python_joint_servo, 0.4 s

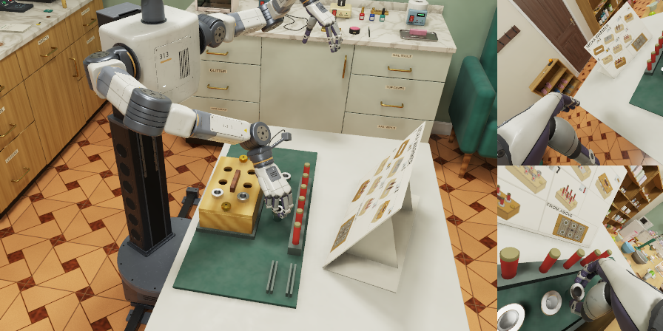R joints 97 23 -119 94 55 -66 104, 618 -97 912, 0 0 -100, 95 -30 0, 29, tips 15 25 124, 23 69 125, 6 69 125, -10 40 65, -21 39 59. L joints -2 82 43 122 87 -96 26, 403 425 1193, 0 0 -100, -100 0 0, 96, tips 15 12 123, 21 -106 124, 4 -106 125, -13 -107 122, -28 -104 102. Torso joints 717. Base. Camera 1189 -981 1810, -50 64 -58, 78 62 2
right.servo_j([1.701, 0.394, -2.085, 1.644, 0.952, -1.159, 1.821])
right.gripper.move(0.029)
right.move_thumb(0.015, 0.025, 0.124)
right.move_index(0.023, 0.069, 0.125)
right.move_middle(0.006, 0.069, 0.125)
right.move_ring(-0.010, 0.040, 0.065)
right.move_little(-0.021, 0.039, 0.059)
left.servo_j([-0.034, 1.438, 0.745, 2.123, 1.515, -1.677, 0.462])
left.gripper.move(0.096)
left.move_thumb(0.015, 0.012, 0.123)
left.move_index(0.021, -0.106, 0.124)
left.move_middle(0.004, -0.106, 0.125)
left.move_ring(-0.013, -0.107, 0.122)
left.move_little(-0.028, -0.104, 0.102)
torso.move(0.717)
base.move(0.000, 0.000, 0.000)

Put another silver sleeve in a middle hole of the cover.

right.servo_j([1.741, 0.398, -2.073, 1.668, 0.993, -1.197, 1.828])
right.gripper.move(0.013)
right.move_thumb(0.016, 0.041, 0.120)
right.move_index(0.023, 0.060, 0.123)
right.move_middle(0.006, 0.059, 0.122)
right.move_ring(-0.010, 0.040, 0.061)
right.move_little(-0.020, 0.040, 0.055)
left.servo_j([-0.035, 1.429, 0.747, 2.128, 1.510, -1.680, 0.460])
torso.move(0.719)
